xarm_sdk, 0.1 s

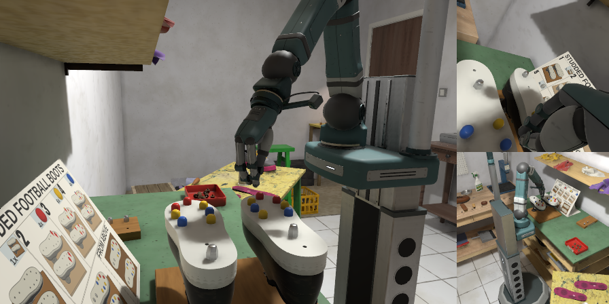R 446 313 243, 0 0 -100, 80 60 0, 0, tips 16 43 124, 23 51 125, 7 50 124. Base. Camera 638 882 409, -24 -95 -19, -97 24 1
arm.set_servo_cartesian([445.8, 312.5, 242.9, -180.0, 0.0, 127.2])
arm.set_gripper_position(0)
arm.move_thumb(15.6, 42.9, 123.7)
arm.move_index(23.3, 50.8, 125.2)
arm.move_middle(6.9, 49.6, 124.2)
base.move(0.0, 0.0, 0.0)

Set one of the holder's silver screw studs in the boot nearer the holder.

arm.set_servo_cartesian([464.3, 283.6, 246.8, -180.0, 0.0, 123.2])
arm.set_gripper_position(145)
arm.move_thumb(15.6, 27.9, 123.7)
arm.move_index(25.4, 62.8, 125.2)
arm.move_middle(6.9, 65.6, 125.2)
